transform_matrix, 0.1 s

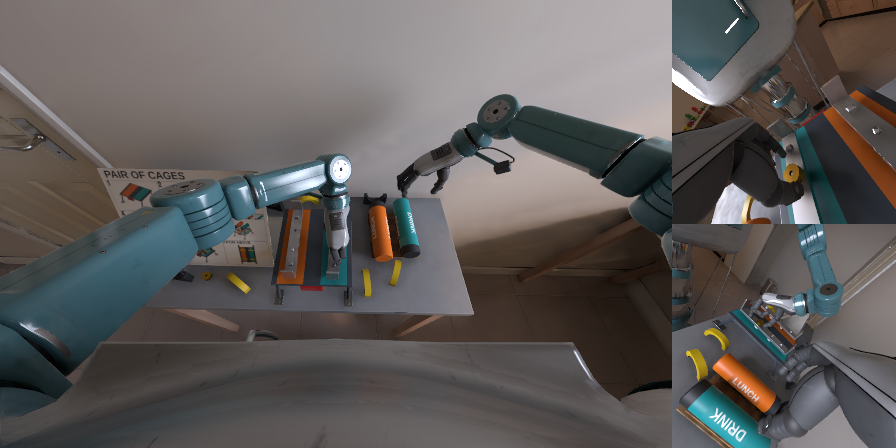R 507 -221 993, 0 0 -100, -1 100 0, 64, tips 15 7 124, 24 86 125, 7 86 125. L 376 3 898, -1 -1 -100, 98 19 -1, 25, tips 14 -21 124, 14 -79 125, 6 -44 74. Base. Head 0 57. Camera 108 0 1447, 54 0 -84, 0 -100 0
right matrix: -1.000 -0.009 0.000 0.507 -0.009 1.000 -0.004 -0.221 0.000 -0.004 -1.000 0.993; gripper: 0.064; thumb: 0.015 0.007 0.124; index: 0.024 0.086 0.125; middle: 0.007 0.086 0.125
left matrix: -0.194 0.981 -0.010 0.376 0.981 0.194 -0.006 0.003 -0.004 -0.011 -1.000 0.898; gripper: 0.025; thumb: 0.014 -0.021 0.124; index: 0.014 -0.079 0.125; middle: 0.006 -0.044 0.074
base: 0.000 0.000 0.000
head: 0.002 1.000

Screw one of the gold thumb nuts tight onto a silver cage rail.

right gripper: 0.063
left matrix: -0.353 0.936 -0.001 0.382 0.936 0.353 0.002 0.005 0.002 0.000 -1.000 0.898; gripper: 0.019; thumb: 0.016 -0.024 0.124; index: 0.014 -0.072 0.127; middle: 0.006 -0.043 0.074
